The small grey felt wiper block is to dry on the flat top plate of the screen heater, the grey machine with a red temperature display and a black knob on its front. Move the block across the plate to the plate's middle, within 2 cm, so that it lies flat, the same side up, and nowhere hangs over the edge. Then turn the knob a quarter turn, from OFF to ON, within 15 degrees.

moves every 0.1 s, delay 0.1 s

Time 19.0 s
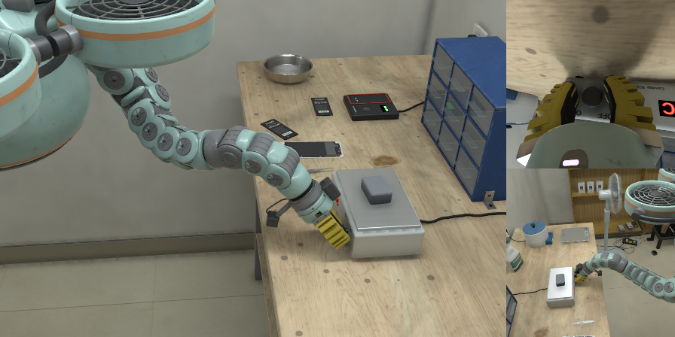C534 R542695482562577486491525597034e471662504

R500500500489499499500
hold
hold
R500499499500501500481
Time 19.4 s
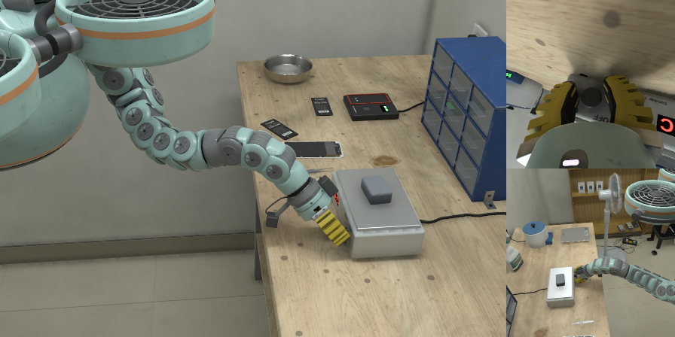C534 R542696483564572474491541591034e469664507

hold
hold
hold
hold
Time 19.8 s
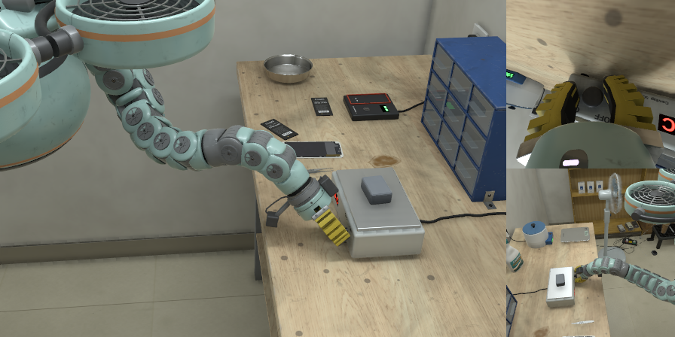C534 R542695482564572473492541591031e469664507

R501500499
R501500499501500500500
R501501499508500500500
R501501499515500501500
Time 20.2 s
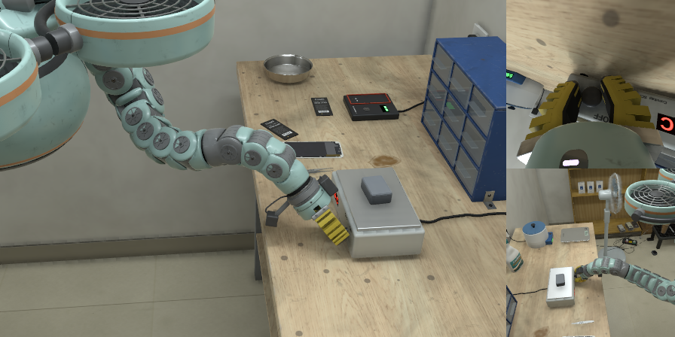C534 R542695483563573474492540591026e469664507

R501501499518500502500
R501501499519501502490
R501501499519501501500
R501501499518501501500
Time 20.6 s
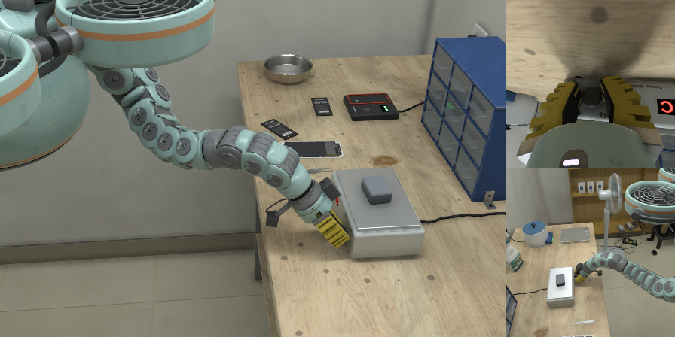C534 R542695483562578493491516598026e472661503

R501500499518501502500
R501500499519501502500
R502501499519501502490
R502501499518501501490
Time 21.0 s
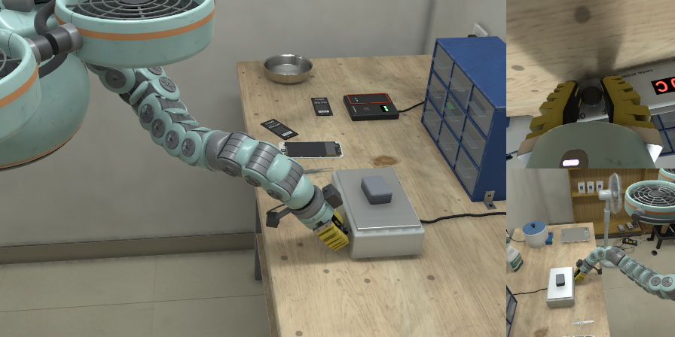C534 R542695483560579515491488599026e477657498

R502501500518501501490
R502501501517500502500
R502500501511500502500
hold
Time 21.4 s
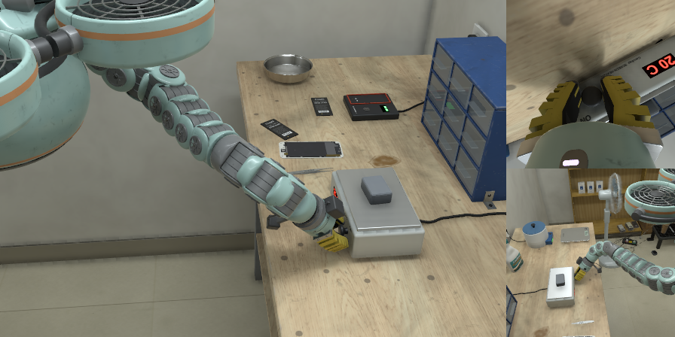C534 R542695483559573535492462592026e482649492

hold
hold
hold
R501500501501500500512
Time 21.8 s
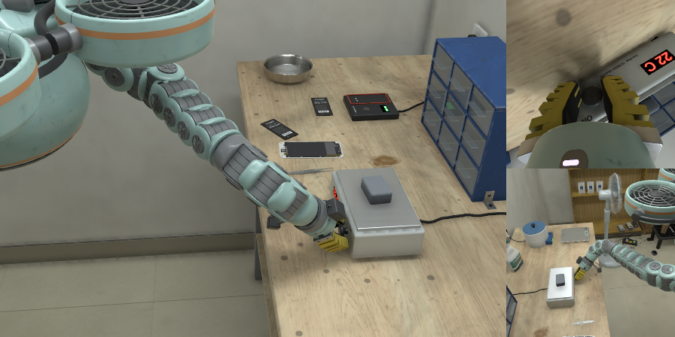C534 R542695482558572537492460591025e483647490

hold
hold
hold
R496497498499501500515
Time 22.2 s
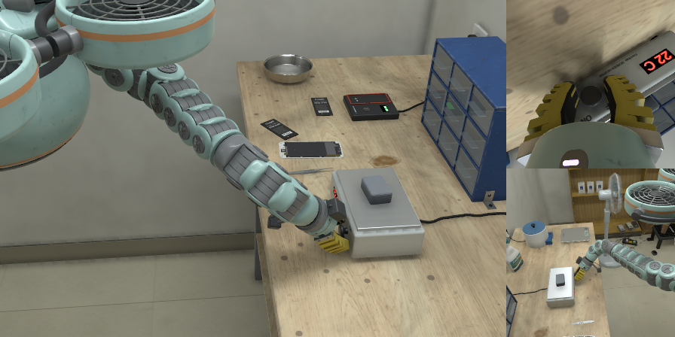C534 R542695483558572538492459591034e483647490

R489491495497502500500
R484487495495502499540e482509510
R484485496492503499535e478510511
R484485496489504499500
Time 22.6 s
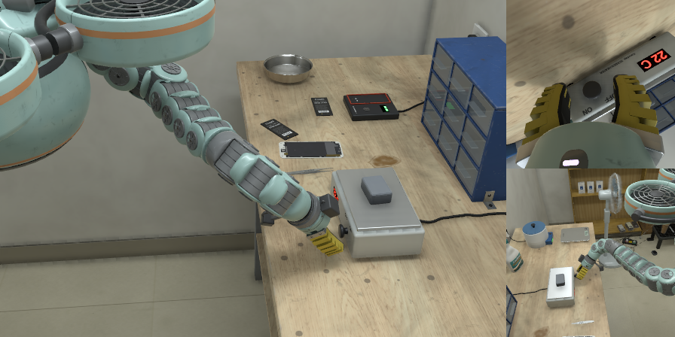C534 R538692481560573533494463593058e479649493

R487483497488504499521
R488484498489504499500
R490486501491503499500
R489488502491503499500
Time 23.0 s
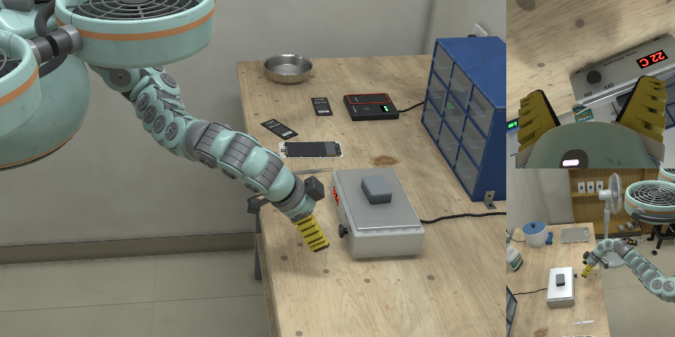C534 R532685479562577516500479598087e468650496

R489487502491504499500
R487485502490504499500
R488485501490504499500
R492491500494503499500
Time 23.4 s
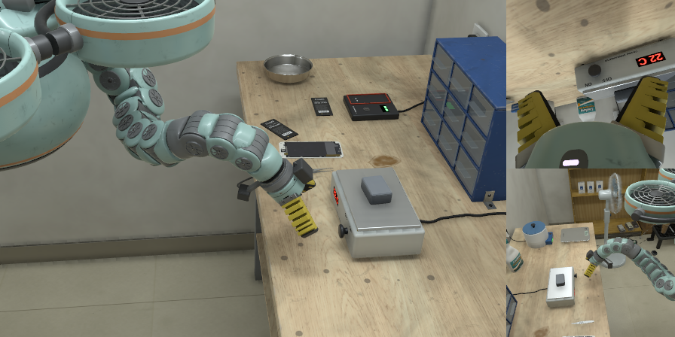C534 R527679481563577501505494600087e457651493

hold
R500500499500500500500
hold
hold
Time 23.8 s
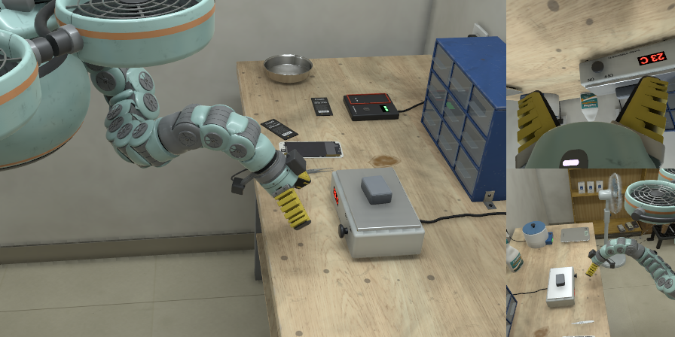C534 R525677481564577495508500600087e454651493

hold
hold
hold
hold
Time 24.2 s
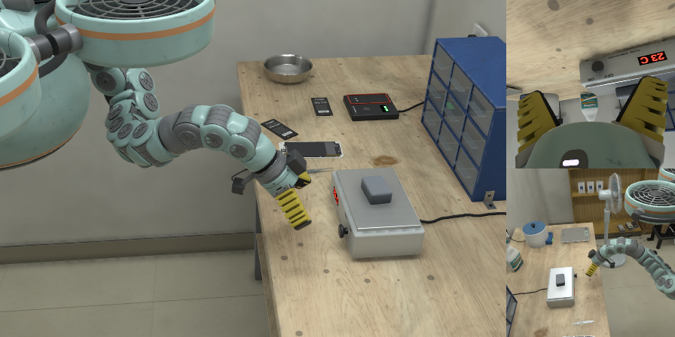C534 R525677481564577495508500600087e454651493

hold
hold
hold
hold
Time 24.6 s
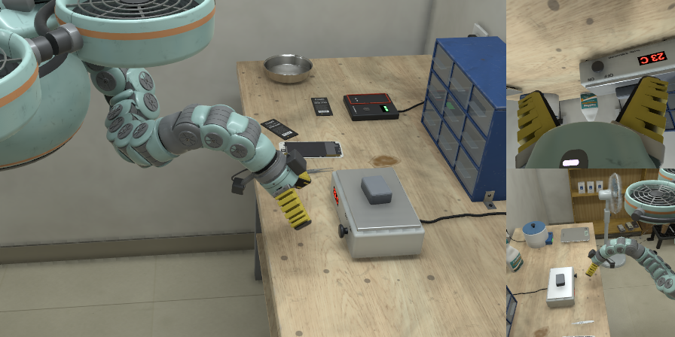C534 R525677481564577495508500600087e454651493

done
